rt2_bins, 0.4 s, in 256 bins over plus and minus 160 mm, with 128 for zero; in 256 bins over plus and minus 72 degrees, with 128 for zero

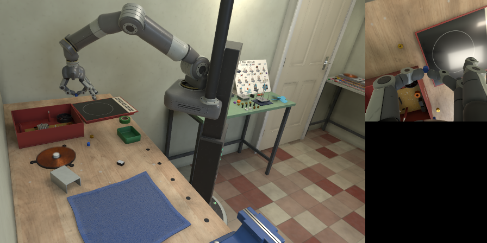R 670 123 1002, 5 -14 -99, -86 -52 3, 6, tips 0 -17 158, 30 102 174, 0 13 161, -30 94 176. Base. Camera -201 1317 1615, 19 -87 -46, -96 -27 12

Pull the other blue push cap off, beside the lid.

0 125 104 76 128 130 124 255 128 128 128 128 128 128 128 128 128 128 128 128 128 128 128
